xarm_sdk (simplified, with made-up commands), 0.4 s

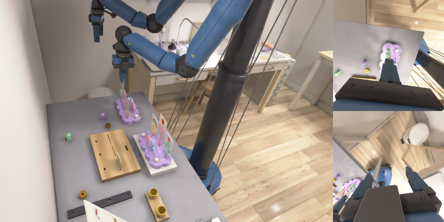R 539 -375 248, 0 0 -100, -14 -99 0, 94. L 417 -67 160, 0 0 -100, -98 -19 0, 0. Base. Camera 464 910 742, -23 -76 -61, -97 18 14
right.set_servo_cartesian([539.4, -374.6, 248.5, -179.8, 0.1, -8.0])
right.set_gripper_position(850)
left.set_servo_cartesian([416.9, -67.0, 160.4, -179.9, -0.1, -79.0])
left.set_gripper_position(0)
base.move(0.0, 0.0, 0.0)

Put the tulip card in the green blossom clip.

right.set_servo_cartesian([539.3, -374.3, 248.7, -179.8, 0.1, -8.0])
left.set_servo_cartesian([420.3, -68.1, 155.1, -179.9, -0.1, -79.0])
base.move(0.2, -0.2, 0.0)
